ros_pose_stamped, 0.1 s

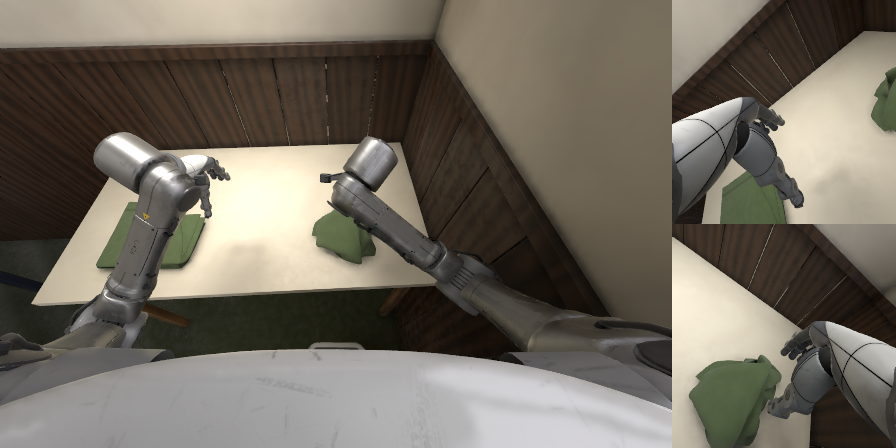R 559 -45 251, 0 -1 -100, 100 0 0, 76, tips 11 7 134, 25 97 136, 6 100 135, -11 100 131. L 519 310 285, 0 0 -100, -100 0 0, 104, tips 9 10 133, 25 -112 135, 6 -113 135, -11 -113 131. Base. Camera 124 2 762, 54 0 -84, 1 -100 0
right_pose: {position: {x: 0.5593, y: -0.0454, z: 0.2512}, orientation: {x: 0.708, y: 0.706, z: -0.003, w: 0.003}}
right_gripper: {position: 0.0757}
right_thumb: {thumb_x: 0.0114, thumb_y: 0.0065, thumb_z: 0.1341}
right_index: {index_x: 0.0247, index_y: 0.0968, index_z: 0.1355}
right_middle: {middle_x: 0.0064, middle_y: 0.1000, middle_z: 0.1353}
right_ring: {ring_x: -0.0113, ring_y: 0.0998, ring_z: 0.1313}
left_pose: {position: {x: 0.5190, y: 0.3099, z: 0.2849}, orientation: {x: 0.707, y: -0.707, z: 0.000, w: 0.002}}
left_gripper: {position: 0.1037}
left_thumb: {thumb_x: 0.0088, thumb_y: 0.0099, thumb_z: 0.1331}
left_index: {index_x: 0.0249, index_y: -0.1124, index_z: 0.1349}
left_middle: {middle_x: 0.0065, middle_y: -0.1126, middle_z: 0.1353}
left_ring: {ring_x: -0.0114, ring_y: -0.1133, ring_z: 0.1313}
base: {forward: 0.0000, left: 0.0000, turn_left: 0.000}

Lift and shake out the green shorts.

right_pose: {position: {x: 0.5472, y: -0.0234, z: 0.2173}, orientation: {x: 0.707, y: 0.707, z: -0.001, w: 0.000}}
right_gripper: {position: 0.0789}
right_thumb: {thumb_x: 0.0104, thumb_y: 0.0025, thumb_z: 0.1341}
right_index: {index_x: 0.0247, index_y: 0.0988, index_z: 0.1355}
right_middle: {middle_x: 0.0064, middle_y: 0.0993, middle_z: 0.1353}
right_ring: {ring_x: -0.0114, ring_y: 0.0996, ring_z: 0.1313}
left_pose: {position: {x: 0.5192, y: 0.3097, z: 0.2852}, orientation: {x: 0.707, y: -0.707, z: 0.000, w: 0.001}}
